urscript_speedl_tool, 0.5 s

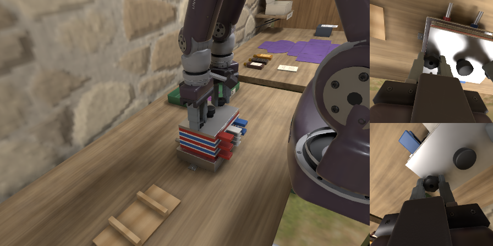R 95 357 659, 1 100 -1, -92 0 -39, 32. L 17 357 537, 0 100 0, 53 0 85, 32. Base. Camera 1324, -3 56 83, 100 6 0

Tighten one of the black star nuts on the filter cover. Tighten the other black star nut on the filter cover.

speedl(in_tool([-0.002, 0.001, 0.000, 0.00, 0.00, 2.08]), a=5) # right
rq_move(196) # right
speedl(in_tool([-0.001, 0.001, 0.000, 0.00, -0.01, 2.09]), a=5) # left
rq_move(196) # left
set_base([0.000, 0.000, 0.000])
